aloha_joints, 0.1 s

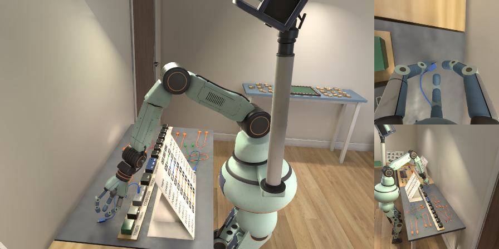R joints -16 51 104 134 16 -89, 564 227 63, 43 35 -83, 84 -50 23, 27, tips 0 -22 147, 18 11 146, -19 11 147. Torso joints 313. Base. Camera 191 1072 843, 6 -91 -41, -100 -8 4
[-0.284, 0.890, 1.813, 2.342, 0.279, -1.554, 0.19, 0.000, -0.022, 0.147, 0.018, 0.011, 0.146, -0.019, 0.011, 0.147, 0.313, 0.000, 0.000, 0.000]

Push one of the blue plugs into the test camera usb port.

[-0.293, 0.920, 1.816, 2.432, 0.302, -1.641, 0.20, 0.000, -0.022, 0.147, 0.020, 0.011, 0.147, -0.020, 0.011, 0.147, 0.313, 0.000, 0.000, 0.000]
